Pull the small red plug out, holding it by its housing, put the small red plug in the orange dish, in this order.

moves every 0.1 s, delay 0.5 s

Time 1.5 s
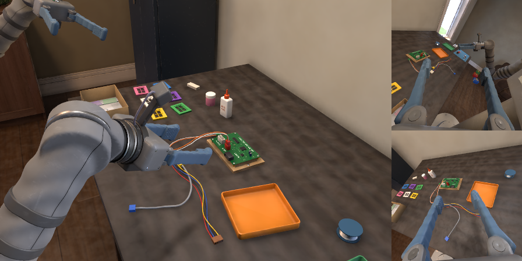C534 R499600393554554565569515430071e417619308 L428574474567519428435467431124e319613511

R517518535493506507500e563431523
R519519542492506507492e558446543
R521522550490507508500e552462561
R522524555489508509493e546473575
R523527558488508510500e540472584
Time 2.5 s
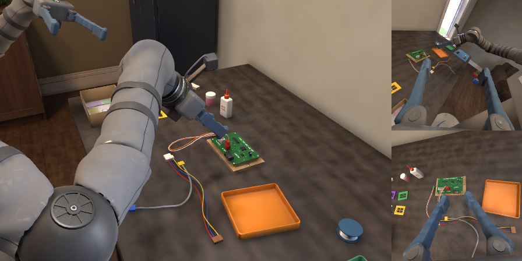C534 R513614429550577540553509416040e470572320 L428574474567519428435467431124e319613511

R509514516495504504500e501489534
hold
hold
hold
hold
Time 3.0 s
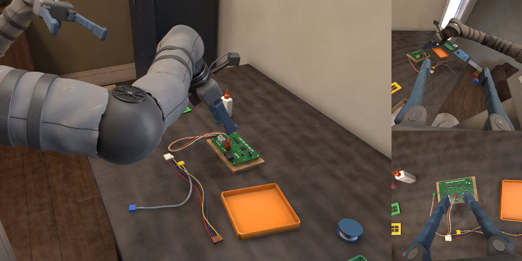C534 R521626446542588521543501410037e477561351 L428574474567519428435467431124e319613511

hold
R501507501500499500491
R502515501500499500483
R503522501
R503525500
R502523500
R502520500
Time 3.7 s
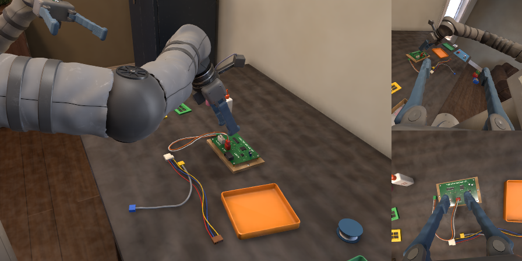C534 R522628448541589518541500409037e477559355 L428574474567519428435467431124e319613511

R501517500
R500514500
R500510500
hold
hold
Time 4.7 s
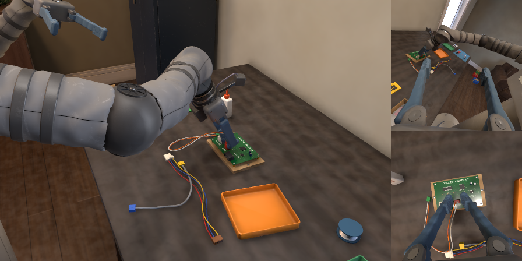C534 R524640448541589519542500409020e475567357 L428574474567519428435467431124e319613511

hold
hold
hold
R500495499
R500491499
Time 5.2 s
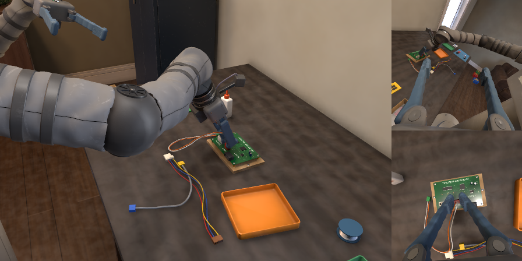C534 R523641449541589519542500409012e475567357 L428574474567519428435467431124e319613511

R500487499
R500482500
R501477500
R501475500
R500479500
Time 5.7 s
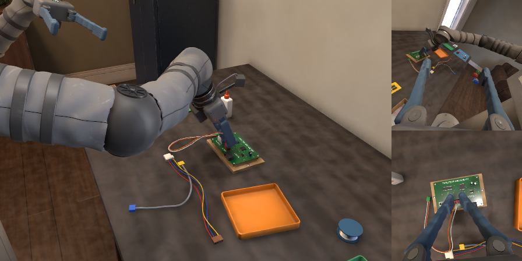C534 R523641449541589519542500409012e475567357 L428574474567519428435467431124e319613511

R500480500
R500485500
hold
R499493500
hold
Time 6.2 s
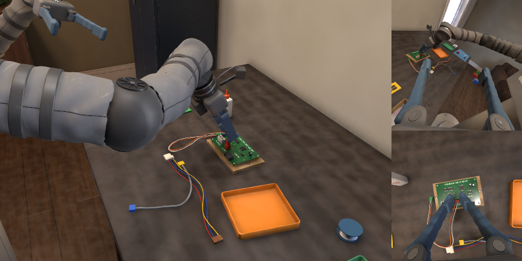C534 R524634448541589519542500409011e477562356 L428574474567519428435467431124e319613511

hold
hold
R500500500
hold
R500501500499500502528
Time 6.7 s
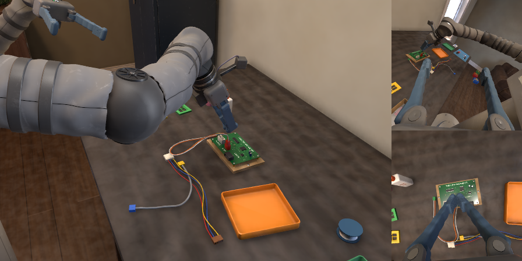C534 R524629448541589519542500409000e477560356 L428574474567519428435467431124e319613511

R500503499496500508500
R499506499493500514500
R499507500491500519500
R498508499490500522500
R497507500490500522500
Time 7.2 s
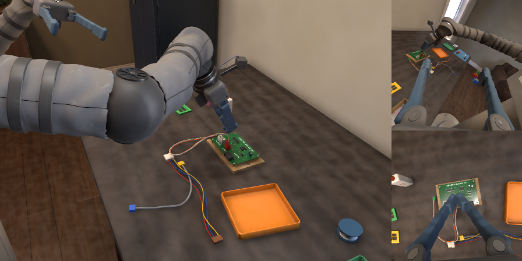C534 R524629448541589519542500409000e477560356 L428574474567519428435467431124e319613511

R496508500492500520494
R497511500494500514500
R498515500497500507490
R499519500
R500520500
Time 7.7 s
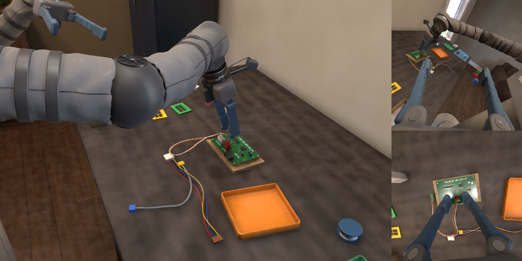C534 R523632448521597509542499409029e476557368 L428574474567519428435467431124e319613511

R500519500500500500500
R500516500
hold
hold
R500502500
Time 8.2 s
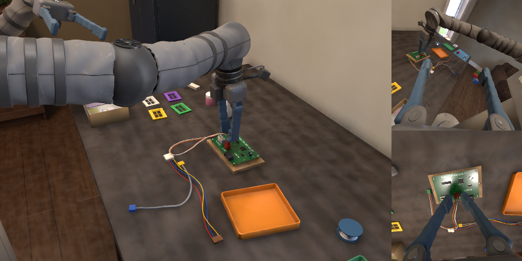C534 R523637448506600503542500409019e472559378 L428574474567519428435467431124e319613511

hold
hold
hold
R500500500500500500482
hold
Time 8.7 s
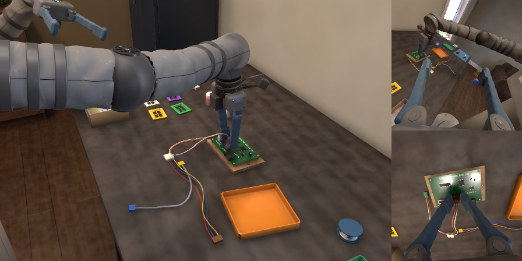C534 R523642448506600503542500409019e472561379 L428574474567519428435467431124e319613511

hold
R500500501
hold
hold
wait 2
R500500500
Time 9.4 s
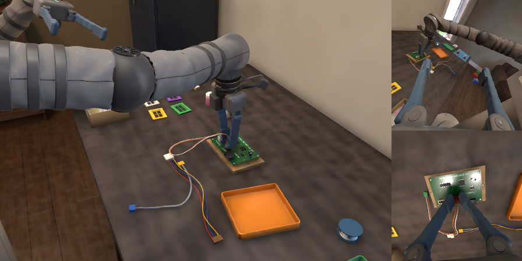C534 R522642448506600503542500409012e472561379 L428574474567519428435467431124e319613511

hold
hold
hold
R500499500
R500498500
R500496500
R500495500
R500494500
R500493500
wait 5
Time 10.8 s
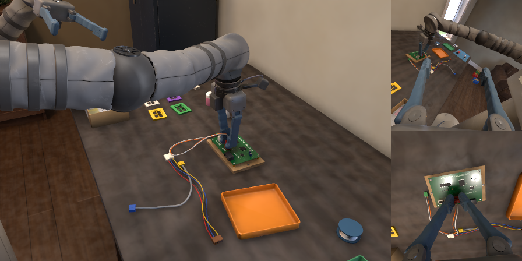C534 R522642448506600503542500409012e472561379 L428574474567519428435467431124e319613511

hold
R500497500
R500495500
R500492500
R500489500
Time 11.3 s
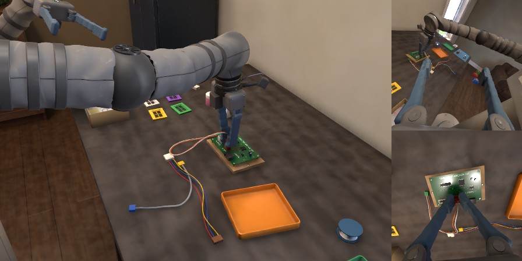C534 R522640448506600503542500409012e472560378 L428574474567519428435467431124e319613511

R500484500
R500479500
R500477500
R500479499
R500486500
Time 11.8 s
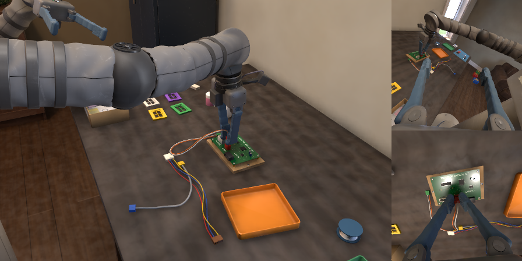C534 R523638448507600503542500409012e472559378 L428574474567519428435467431124e319613511

hold
R499497500
hold
hold
hold
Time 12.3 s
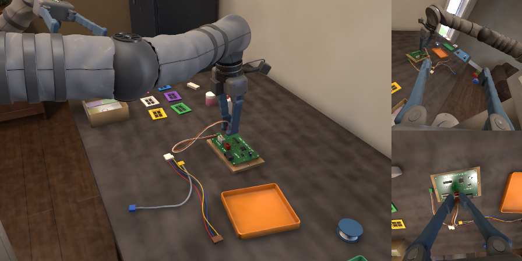C534 R523630448507600503542500409012e474554376 L428574474567519428435467431124e319613511

hold
hold
hold
hold
hold
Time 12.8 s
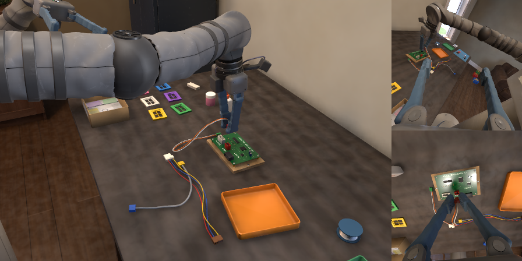C534 R522630448506600503542500409012e474554376 L428574474567519428435467431124e319613511

hold
R502495494500500499500
R504490486501501498500
R508481472502502496500
R511475459503503495500
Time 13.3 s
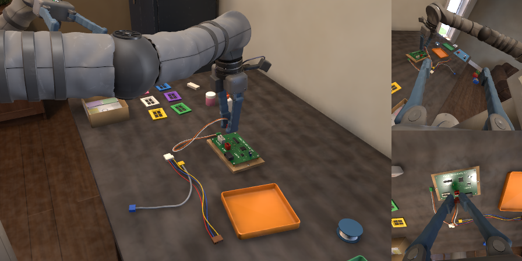C534 R522629448506600503542500409012e474554376 L428574474567519428435467431124e319613511

R513474447503503493500
R515476438503503492500
R516484432503503492500
R517492429503504491500e498502422
R517499428503504491500
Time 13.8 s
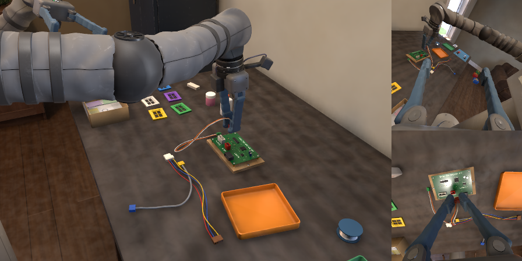C534 R524625442510599504541500409012e477552366 L428574474567519428435467431124e319613511

R517505428503504491500
R516512433503503491500
R514520441504503491500
R510531456503503492500
R507539471503503492500
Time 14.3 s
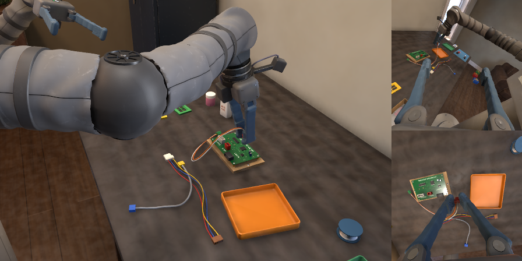C534 R531619416522597508537499407012e479550336 L428574474567519428435467431124e319613511

R504545484503503493500
R502546493502503494500
R501541497502502495500
R501534500502501496500
R500526500501501497500
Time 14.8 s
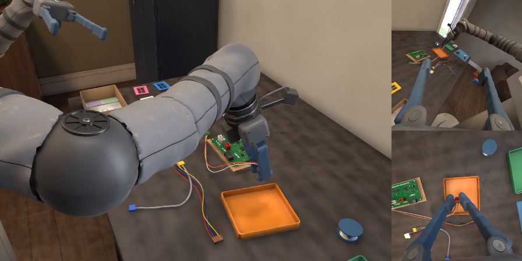C534 R536627395534593511532500405012e473556315 L428574474567519428435467431124e319613511

R500520500
R500512500
hold
hold
hold
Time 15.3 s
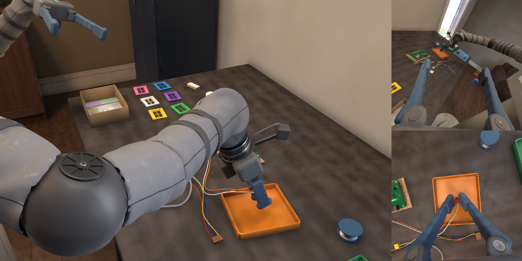C534 R536643393540591513530500405012e470565314 L428574474567519428435467431124e319613511

hold
R500500500500500500525
hold
hold
hold
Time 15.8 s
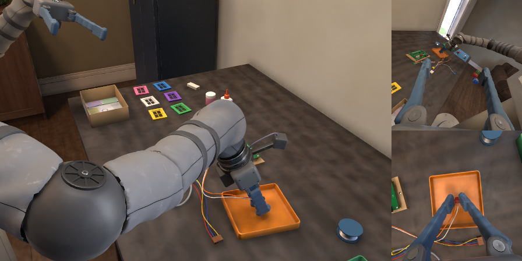C534 R536646393541590512529500404012e470566314 L428574474567519428435467431124e319613511

hold
hold
R500497500
R500490500
R500479500500500500508
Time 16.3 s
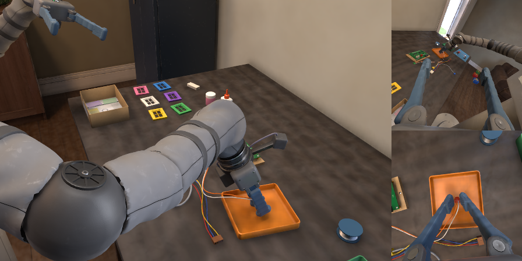C534 R536646393541590512529500404036e470566314 L428574474567519428435467431124e319613511

R499466499
R495456498500500500540
R489448497500500500540
R484446495500500500540
R481448494500500500540
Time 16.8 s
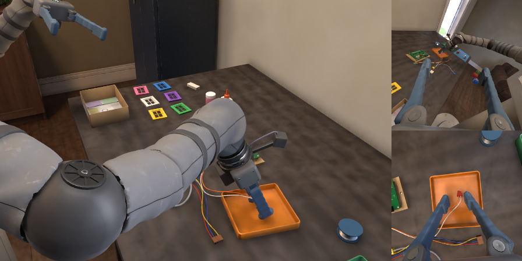C534 R536643393541590512529500404037e470565314 L428574474567519428435467431124e319613511

R481456494500500501540
R485467495500500501540
R490478497500500501540
R495488499500500500540
R497495500500500500540
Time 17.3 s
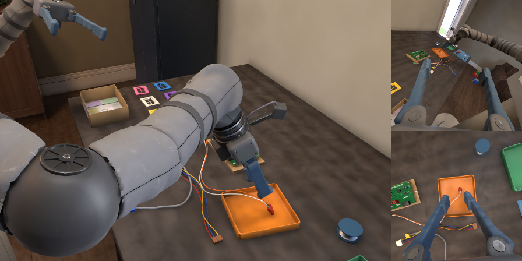C534 R532624392542590513529500404038e470556308 L428574474567519428435467431124e319613511

R499498500500500500540
R500499500500500500524
hold
R500500500
hold
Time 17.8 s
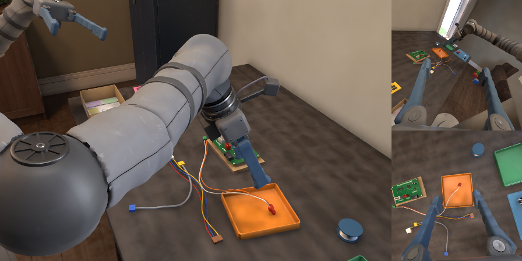C534 R528615390541590513529500404101e469552305 L428574474567519428435467431124e319613511

hold
hold
hold
hold
hold
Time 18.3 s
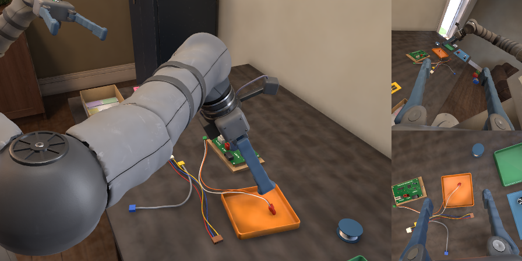C534 R528615390541590513529500404125e469552305 L428574474567519428435467431124e319613511

hold
hold
hold
hold
hold
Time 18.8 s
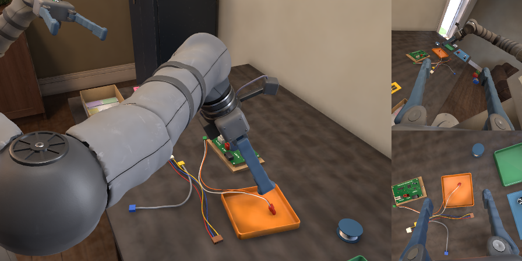C534 R528615390541590513529500404125e469552305 L428574474567519428435467431124e319613511

hold
hold
hold
hold
hold
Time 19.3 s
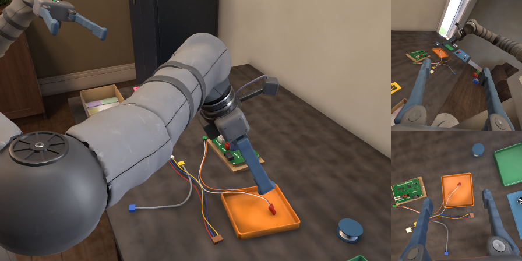C534 R528615390541590513529500404125e469552305 L428574474567519428435467431124e319613511

hold
hold
hold
hold
